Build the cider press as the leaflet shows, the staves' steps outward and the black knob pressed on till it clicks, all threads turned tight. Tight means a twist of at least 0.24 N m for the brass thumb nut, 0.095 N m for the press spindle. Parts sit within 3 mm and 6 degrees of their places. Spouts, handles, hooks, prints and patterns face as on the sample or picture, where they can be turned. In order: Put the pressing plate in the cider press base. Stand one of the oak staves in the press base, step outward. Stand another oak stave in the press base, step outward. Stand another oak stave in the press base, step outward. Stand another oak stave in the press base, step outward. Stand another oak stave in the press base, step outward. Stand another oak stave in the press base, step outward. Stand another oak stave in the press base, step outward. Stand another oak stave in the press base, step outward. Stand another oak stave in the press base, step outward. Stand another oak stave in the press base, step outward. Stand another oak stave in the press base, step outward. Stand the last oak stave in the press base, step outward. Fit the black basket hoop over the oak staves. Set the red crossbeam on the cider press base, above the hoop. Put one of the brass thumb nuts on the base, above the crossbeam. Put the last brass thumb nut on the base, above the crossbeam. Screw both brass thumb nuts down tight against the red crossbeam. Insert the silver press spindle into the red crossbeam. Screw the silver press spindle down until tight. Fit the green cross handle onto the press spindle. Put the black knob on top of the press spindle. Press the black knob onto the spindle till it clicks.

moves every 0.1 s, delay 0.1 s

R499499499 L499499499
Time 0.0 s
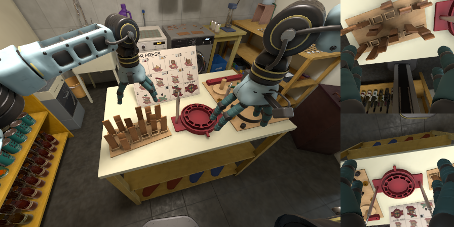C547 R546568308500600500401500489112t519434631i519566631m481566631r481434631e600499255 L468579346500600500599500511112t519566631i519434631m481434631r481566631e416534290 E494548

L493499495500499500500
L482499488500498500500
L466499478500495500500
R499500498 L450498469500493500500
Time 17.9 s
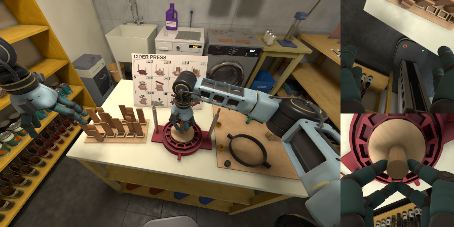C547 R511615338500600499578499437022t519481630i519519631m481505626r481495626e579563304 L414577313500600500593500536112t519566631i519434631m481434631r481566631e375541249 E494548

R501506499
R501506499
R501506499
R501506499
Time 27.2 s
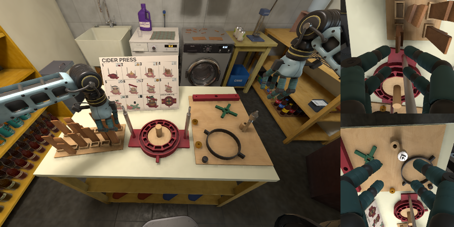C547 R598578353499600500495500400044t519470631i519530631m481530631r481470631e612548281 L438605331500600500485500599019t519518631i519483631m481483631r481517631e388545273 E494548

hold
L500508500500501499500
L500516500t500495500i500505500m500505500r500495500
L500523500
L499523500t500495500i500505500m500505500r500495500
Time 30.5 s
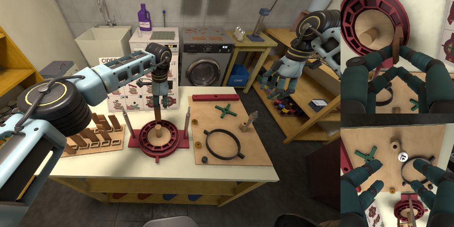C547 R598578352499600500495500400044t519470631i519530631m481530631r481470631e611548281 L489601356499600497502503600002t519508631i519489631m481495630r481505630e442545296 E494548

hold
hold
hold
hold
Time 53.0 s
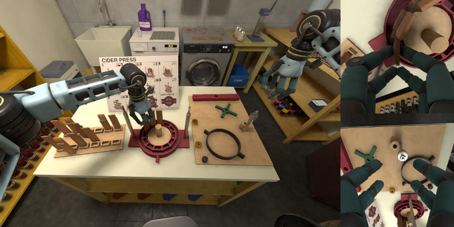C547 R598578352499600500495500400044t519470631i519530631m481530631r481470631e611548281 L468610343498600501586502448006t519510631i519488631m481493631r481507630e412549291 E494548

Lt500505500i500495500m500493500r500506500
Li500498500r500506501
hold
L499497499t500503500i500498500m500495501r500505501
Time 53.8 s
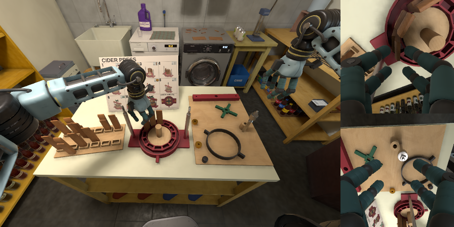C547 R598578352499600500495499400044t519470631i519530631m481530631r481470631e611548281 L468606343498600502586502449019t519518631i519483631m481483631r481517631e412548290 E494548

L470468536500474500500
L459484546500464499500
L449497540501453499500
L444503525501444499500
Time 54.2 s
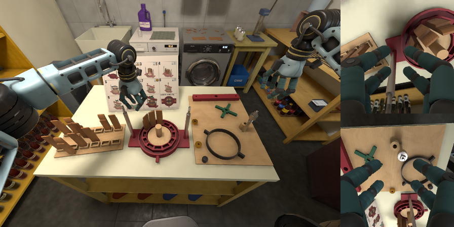C547 R598578353499600500495500400044t519470631i519530631m481530631r481470631e611548281 L459596355499600501597501476019t519518631i519482631m481482631r481518631e415544291 E494548

L442505503501439499500
L443505486501436500500
L446505472501436500500
L448506463500436500500
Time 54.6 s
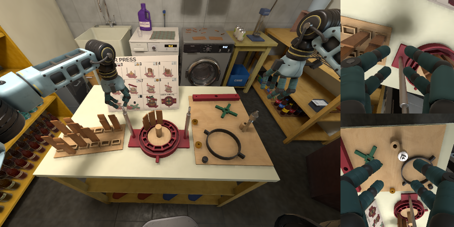C547 R598578352499600500495500400044t519470631i519530631m481530631r481470631e612548281 L440598357499600501590500543019t519518631i519482631m481482631r481518631e408545288 E494548

L449506458500436499500
L450506455500436499500e453499458
L453506455499439499500
L457506458499444499500
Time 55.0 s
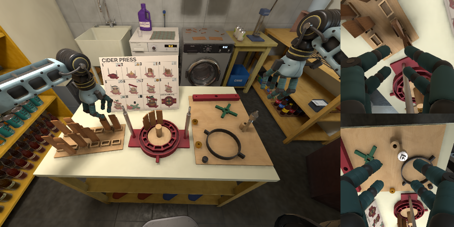C547 R598578352499600499495499400044t519470631i519530631m481530631r481470631e612548281 L424600344499600502539499592019t519518631i519482631m481482631r481518631e391546276 E494548

L467511467499457499500
L477516478499470500500
L488514488499484500500
hold
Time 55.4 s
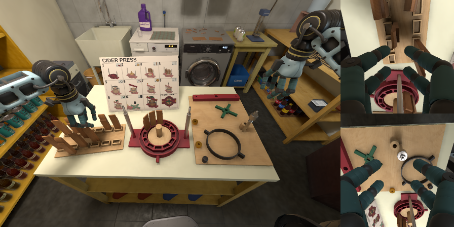C547 R598578353499600500495500400044t519470631i519530631m481530631r481470631e612548282 L413604334500600501492499600019t519518631i519482631m481482631r481518631e382546265 E494548

hold
hold
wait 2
L500500499
hold
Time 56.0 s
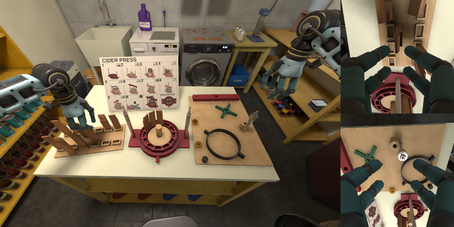C547 R598578353499600500495500400044t519470631i519530631m481530631r481470631e612548281 L413605334500600500489500599019t519518631i519482631m481482631r481518631e381547263 E494548

hold
L501508499
L501516499499499500500t500495500i500506500m500505500r500495500
L500523499
L500523499t500495500i500506500m500505500r500495500
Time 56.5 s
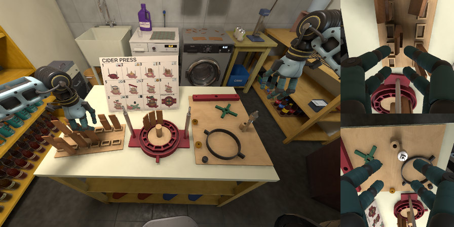C547 R598578353499600500495500400044t519470631i519530631m481530631r481470631e612548281 L413608334500600500488500599015t519516631i519485631m481484631r481516631e381548264 E494548

L500516499t500495500i500506500m500505500r500494500
Lt500495500i500506500m500505500r500495500
Lt500495500i500506500m500505500r500494500
Lt500501500i500501499m500505500r500494500
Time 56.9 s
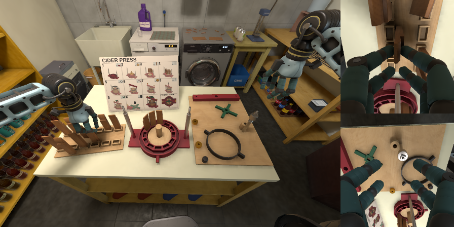C547 R598578353499600500495500400044t519470631i519530631m481530631r481470631e612548281 L413613334500600499488501599005t519511632i519489632m481490631r481510631e382550264 E494548

Lm500505500
L499501499t500492497i500512495m500508496r500492496
Lt500485494i500521491m500516491r500484491
L499498499t500481491i500526486m500522486r500478486
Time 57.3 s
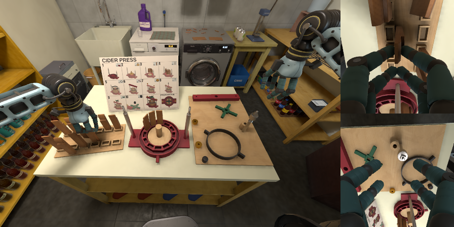C547 R598578353499600500495499400044t519470631i519530631m481530631r481470631e612548281 L413614334500600499488501599004t519510631i519491631m481494631r481506631e382550264 E494548

L500488499
L500474499
L501455500501501499500t500484492m500520488
L505441502
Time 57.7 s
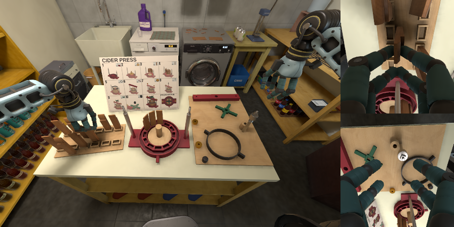C547 R598578353499600500495499400044t519470631i519530631m481530631r481470631e612548281 L413609334500600499488501599002t519509631i519491632m481495630r481505630e381549264 E494548

L518436511500505500500
L533440520500508500500
L548450526499512501500e536478541
L558458527499513500500e543478543
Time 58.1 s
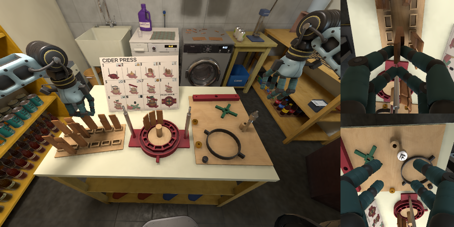C547 R598578353500600500495500400044t519470631i519530631m481530631r481470631e612548282 L419589338500600500494500600002t519509631i519491632m481494630r481505630e384543268 E494548

L565462523500515500500e547478541
L568463518500515500500
L569463512501515500500
L569464509500515500500
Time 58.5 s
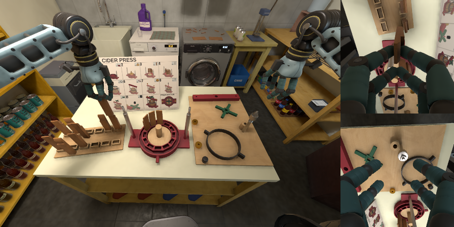C547 R598578352500600500495500400044t519470631i519530631m481530631r481470631e612548281 L440577346500600499510501599002t519509631i519491632m481494630r481505630e398536280 E494548

L569464507500515500500
L570464505500516500500
L570464504500516500500
L569465503500515500500
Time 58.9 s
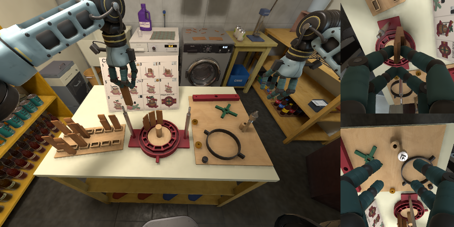C547 R598578352499600500495500400044t519470631i519530631m481530631r481470631e612548281 L463565349499600498527502596002t519509631i519491632m481494630r481505630e417530289 E494548

L566467502500514499500
L563470502501514499500
L558487501501513499500
L553509501501512500500
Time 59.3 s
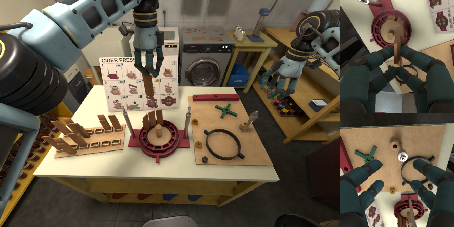C547 R598578352499600500495500400044t519470631i519530631m481530631r481470631e611548281 L485554350499600498543503590002t519509631i519491632m481494630r481505630e442525291 E494548

L538531500501508500500
L521546500501505500500
L506553499
L498562498
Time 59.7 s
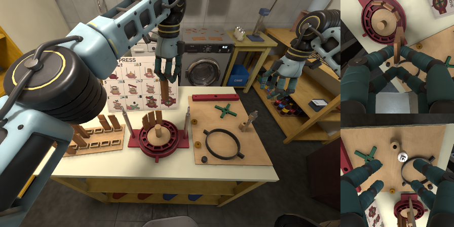C547 R597578353499600500495500400044t519470631i519530631m481530631r481470631e610548281 L497564351498600498551502586002t519509631i519491632m481494630r481505630e457528290 E494548

L497569497
L499574497
L500573497
L499562498
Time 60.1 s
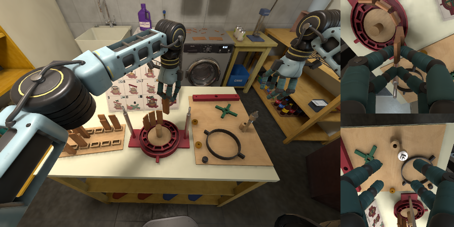C547 R598578352499600500495500400044t519470631i519530631m481530631r481470631e612548281 L498586351499600498551502586002t519509631i519491632m481494630r481505630e448537294 E494548

L498548498
L498529498
L498514498
hold
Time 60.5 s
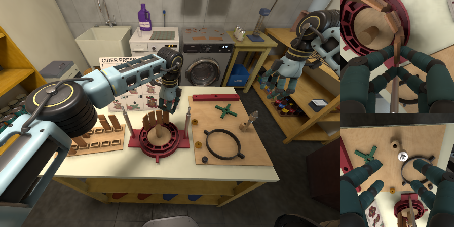C547 R598578352499600500495499400044t519470631i519530631m481530631r481470631e611548281 L498602351499600498551502586002t519509631i519491632m481494630r481505630e445546295 E494548

L499500498
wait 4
L498499498
hold
L498499498
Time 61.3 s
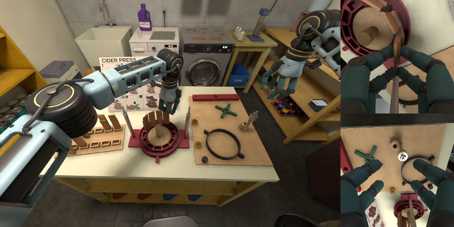C547 R598578352499600500495500400044t519470631i519530631m481530631r481470631e611548281 L498603351499600498551502586002t519509631i519491632m481494630r481505630e445546296 E494548

hold
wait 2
L500501498
L500503497499500501500
L501504497
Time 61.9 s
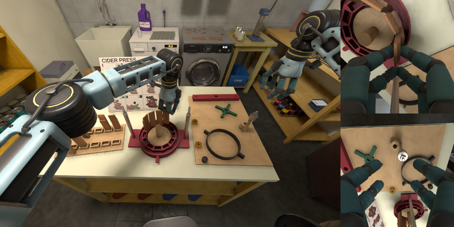C547 R598578352499600500495500400044t519470631i519530631m481530631r481470631e611548281 L498603351499600498551502586002t519509631i519491632m481494630r481505630e445546296 E494548

L500504497
L500504498
L499505498
L499505498
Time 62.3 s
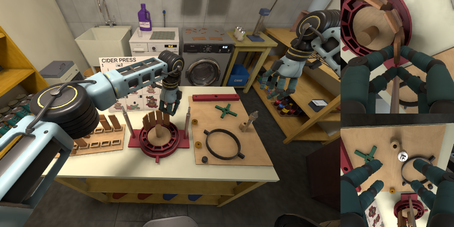C547 R598578352499600500495500400044t519470631i519530631m481530631r481470631e611548281 L498604350498600497551503586002t519509631i519491632m481494630r481505630e446547295 E494548

L499504498
hold
hold
hold
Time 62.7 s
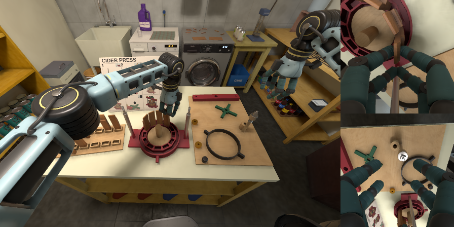C547 R598578352499600500495500400044t519470631i519530631m481530631r481470631e611548281 L498606350498600497551503586002t519509631i519491632m481494630r481505630e446548295 E494548

L498504498
L498509498
L498513498
L499512498
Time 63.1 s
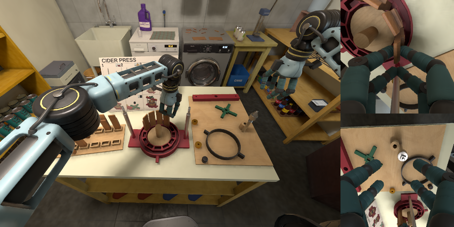C547 R598578352499600500495500400044t519470631i519530631m481530631r481470631e611548281 L498608350498600497551503586002t519509631i519491632m481494630r481505630e446549296 E494548

L499508498
L499504498t500488494i500520490m500516491r500484491
Lt500496498i500507497m500505497r500495497
Lt500501500i500499500m500499500r500501500
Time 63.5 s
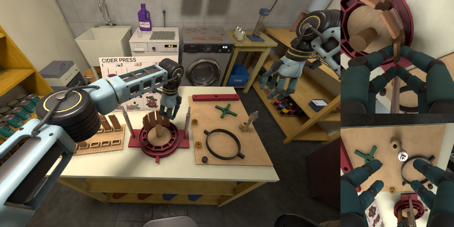C547 R598578352499600500495500400044t519470631i519530631m481530631r481470631e611548281 L498611350498600497551503586003t519509631i519491632m481494630r481505630e446550296 E494548

Lt500503500i500497500m500497500r500503500
Lt500505500i500495500m500495500r500505500
Lt500505500i500495499m500494500r500507500
Lt500503500m500494500
Li500499500m500496501
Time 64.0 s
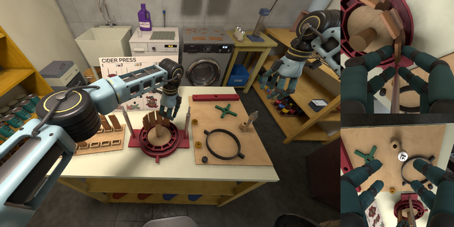C547 R598578352499600500495500400044t519470631i519530631m481530631r481470631e611548281 L498611350498600497551503586012t519515631i519486632m481489630r481510631e446550296 E494548

L499497498t500502500i500497500m500495501r500505501
L499488499r500504500
L497476499m500497500
L489463501500499500500r500502500
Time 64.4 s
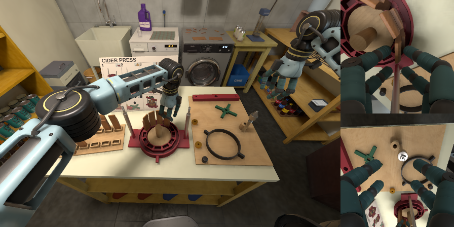C547 R598578352499600500495500400044t519470631i519530631m481530631r481470631e611548281 L498610350498600497551503586018t519517631i519483631m481484631r481516631e446550296 E494548

L476457504500496500500
L457467509500493500500
L440482514501490500500
L429496517501488500500
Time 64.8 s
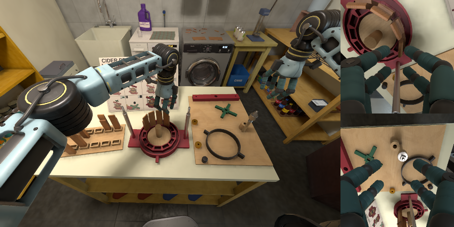C547 R598578352499600500495500400044t519470631i519530631m481530631r481470631e611548281 L492598352498600498548503587019t519518631i519482631m481483631r481517631e441544296 E494548

L424502518501487500500
L423504515500486500500
L423504510500486500500
L423504501500485500500
